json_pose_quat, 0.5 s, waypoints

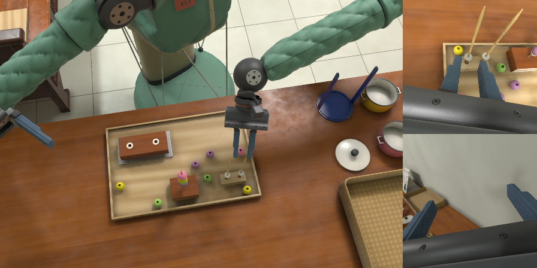R 561 -607 489, 93 37 -7, 38 -92 14, 110. L 645 -185 110, 59 -49 -64, -64 -77 0, 26. Camera 886 -469 1048, -34 22 -91, 56 83 -1
{"right": {"position": [0.561, -0.607, 0.489], "rotation": [0.081, -0.707, -0.189, -0.677], "gripper": 0.110}, "left": {"position": [0.645, -0.185, 0.110], "rotation": [0.145, 0.851, -0.307, 0.402], "gripper": 0.026}}

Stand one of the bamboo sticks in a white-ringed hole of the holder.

{"left": {"position": [0.676, -0.212, 0.088], "rotation": [0.145, 0.852, -0.308, 0.398]}}
